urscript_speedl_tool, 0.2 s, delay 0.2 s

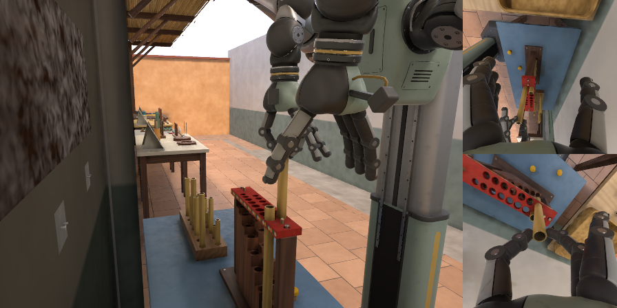R 115 122 648, 2 100 -2, 81 -3 -59, 17, tips 0 -19 145, 23 86 142, 0 16 146, -23 83 143. L 127 106 425, -4 99 16, -95 1 -30, 126, tips 0 76 145, 23 -74 147, 0 -74 147, -23 -74 147. Base. Camera 567, 0 20 98, 100 0 0

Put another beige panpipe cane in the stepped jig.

speedl(in_tool([0.000, -0.004, 0.102, 0.00, 0.00, 0.00]), a=5) # right
rq_move(250) # right
set_thumb([0.000, 0.000, 0.000]) # right
set_index([0.000, 0.000, 0.000]) # right
set_middle([0.000, 0.000, 0.000]) # right
set_ring([0.000, 0.000, 0.000]) # right
speedl(in_tool([0.000, 0.000, 0.000, 0.00, 0.00, 0.00]), a=5) # left
rq_move(0) # left
set_thumb([0.000, 0.000, 0.000]) # left
set_index([0.000, 0.000, 0.000]) # left
set_middle([0.000, 0.000, 0.000]) # left
set_ring([0.000, 0.000, 0.000]) # left
set_base([0.000, 0.000, 0.00])
